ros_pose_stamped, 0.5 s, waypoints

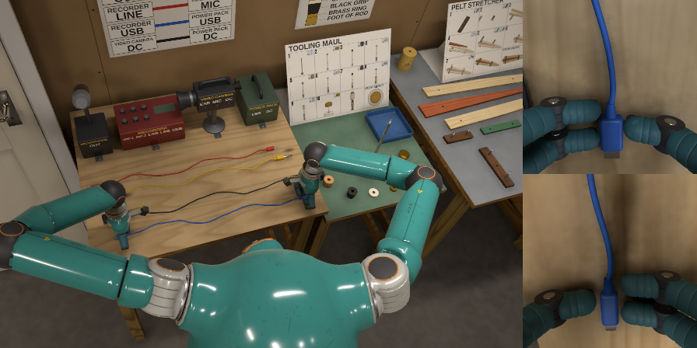R 462 -143 -1, 0 0 -100, 97 24 0, 16, tips 0 -18 129, 12 15 130, -12 15 130. L 324 404 -1, 0 1 -100, -97 -23 -1, 16, tips 0 18 129, 12 -14 130, -12 -14 130. Base. Camera -347 131 1300, 57 -9 -82, -4 -100 8
right_pose: {position: {x: 0.4619, y: -0.1435, z: -0.0011}, orientation: {x: -0.617, y: -0.787, z: 0.000, w: 0.002}}
right_gripper: {position: 0.0164}
right_thumb: {thumb_x: 0.0000, thumb_y: -0.0183, thumb_z: 0.1291}
right_index: {index_x: 0.0115, index_y: 0.0152, index_z: 0.1303}
right_middle: {middle_x: -0.0115, middle_y: 0.0152, middle_z: 0.1302}
left_pose: {position: {x: 0.3240, y: 0.4044, z: -0.0010}, orientation: {x: -0.785, y: 0.619, z: 0.001, w: 0.005}}
left_gripper: {position: 0.0155}
left_thumb: {thumb_x: 0.0000, thumb_y: 0.0182, thumb_z: 0.1291}
left_index: {index_x: 0.0115, index_y: -0.0143, index_z: 0.1302}
left_middle: {middle_x: -0.0115, middle_y: -0.0145, middle_z: 0.1304}
base: {forward: 0.0000, left: 0.0000, turn_left: 0.000}

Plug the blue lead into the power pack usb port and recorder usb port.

right_pose: {position: {x: 0.4617, y: -0.1436, z: -0.0022}, orientation: {x: -0.616, y: -0.788, z: 0.000, w: 0.001}}
right_gripper: {position: 0.0036}
right_thumb: {thumb_x: 0.0000, thumb_y: -0.0141, thumb_z: 0.1296}
right_index: {index_x: 0.0115, index_y: 0.0066, index_z: 0.1306}
right_middle: {middle_x: -0.0115, middle_y: 0.0100, middle_z: 0.1306}
left_pose: {position: {x: 0.3244, y: 0.4044, z: -0.0016}, orientation: {x: -0.785, y: 0.619, z: 0.001, w: 0.005}}
left_gripper: {position: 0.0131}
left_thumb: {thumb_x: 0.0000, thumb_y: 0.0194, thumb_z: 0.1292}
left_index: {index_x: 0.0115, index_y: -0.0069, index_z: 0.1303}
left_middle: {middle_x: -0.0115, middle_y: -0.0142, middle_z: 0.1305}
base: {forward: 0.0004, left: 0.0002, turn_left: 0.000}
